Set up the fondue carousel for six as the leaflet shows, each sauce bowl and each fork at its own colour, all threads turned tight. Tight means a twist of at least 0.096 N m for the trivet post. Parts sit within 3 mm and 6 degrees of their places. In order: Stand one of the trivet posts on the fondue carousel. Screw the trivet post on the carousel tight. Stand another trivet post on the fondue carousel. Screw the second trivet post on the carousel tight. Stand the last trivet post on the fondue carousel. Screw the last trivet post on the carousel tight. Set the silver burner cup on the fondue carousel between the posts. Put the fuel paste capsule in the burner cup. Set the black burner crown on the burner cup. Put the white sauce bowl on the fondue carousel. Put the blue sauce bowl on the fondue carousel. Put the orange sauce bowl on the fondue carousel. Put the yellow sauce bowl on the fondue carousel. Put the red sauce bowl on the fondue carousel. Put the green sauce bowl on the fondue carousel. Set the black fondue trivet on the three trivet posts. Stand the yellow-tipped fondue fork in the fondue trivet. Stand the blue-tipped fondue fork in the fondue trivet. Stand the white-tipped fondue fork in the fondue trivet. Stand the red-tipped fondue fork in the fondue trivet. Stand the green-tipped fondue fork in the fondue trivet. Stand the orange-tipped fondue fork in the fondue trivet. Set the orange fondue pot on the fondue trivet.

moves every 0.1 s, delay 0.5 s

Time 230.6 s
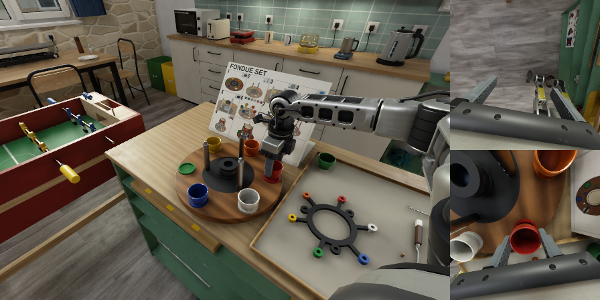C538 R538612373500600500561500579055e588543322 L391557243500600500583500557110e384524174 E466537

hold
hold
hold
hold
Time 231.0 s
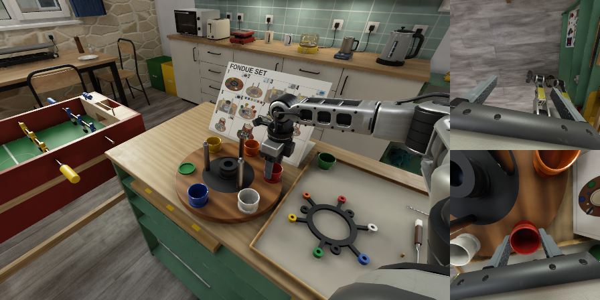C538 R538615373500600500561500579055e588544323 L391557243500600500583500557110e384524174 E466537

R500501499500500500515
hold
hold
R500500501
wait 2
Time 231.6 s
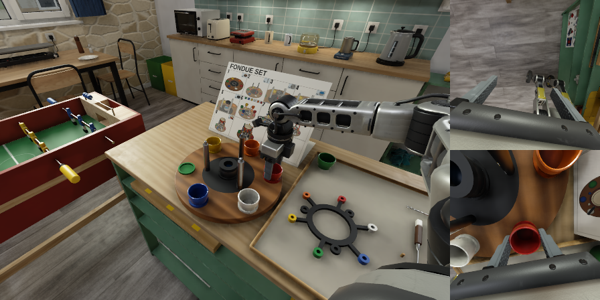C538 R538615372500600500561500579070e588544323 L391557243500600500582500557110e384524174 E466537

R500498500
R500491500
R501481500500499500500
R508469503500496500500
R517460506500493500503
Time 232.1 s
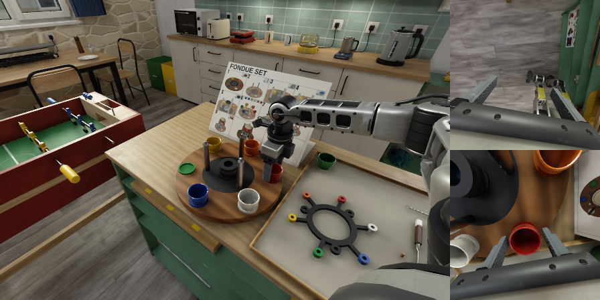C538 R538615373500600500561500579070e588544323 L391557243500600500582500557110e384524174 E466537

R526457510500489500500
R534457513499487500500
R542464516499485500500
R547476517500484500500
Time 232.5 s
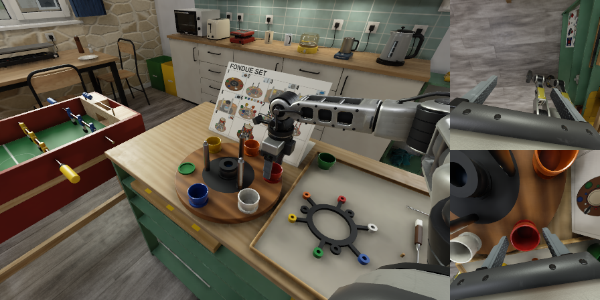C538 R539607373500600501559500581070e589542322 L391557243500600500582500557110e384524174 E466537

R550495518500484500500
R550513519500485499500
R548526519500486499503
R544533517500487500500
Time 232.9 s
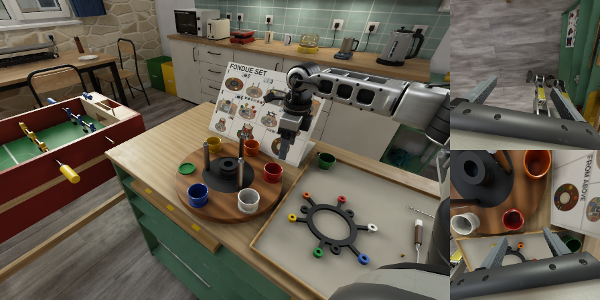C538 R551591378500600500546500589073e594537319 L391557243500600500583500557110e384524174 E466537

R538535514501487500500
R530534511501489499500
R518528507500493499500
R507521504
